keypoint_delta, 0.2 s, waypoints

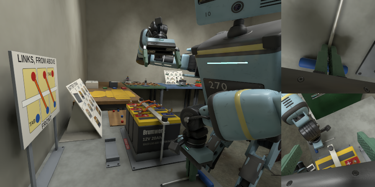R 80 -21 490, 5 71 -70, -100 0 -8, 110. L 186 343 380, 6 100 2, -29 0 96, 5. Base. Camera 352, 1 19 98, 100 -5 0

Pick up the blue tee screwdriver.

R500500500 L500478500501500495498500505 B500500500
